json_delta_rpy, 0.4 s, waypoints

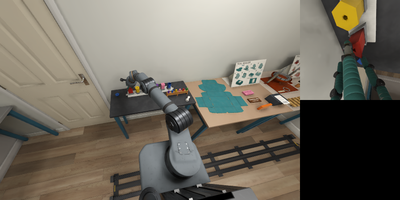R 818 259 109, 44 28 -85, -72 -46 -53, 56. Base. Head -9 52. Camera 7 154 883, 61 -10 -79, -16 -99 0

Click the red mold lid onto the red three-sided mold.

{"arm": {"position": {"x": -2.1, "y": 0.3, "z": -1.0}, "rotation": {"roll": -0.4, "pitch": 1.0, "yaw": -0.5}, "grip": 0.56}, "base": {"forward": 0.0, "left": -0.1, "turn_left": 0.0}}
